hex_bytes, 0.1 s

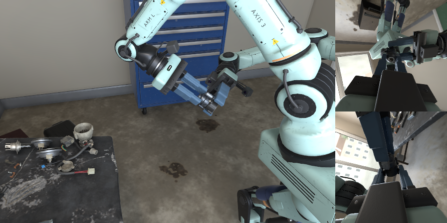R 130 393 591, -34 14 -93, -46 83 30, 43. L 86 362 595, 82 53 -23, 49 -42 77, 28. Camera 532, 0 57 82, 100 0 0

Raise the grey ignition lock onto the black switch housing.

8257FC804800800800B10800800800800800800DB9
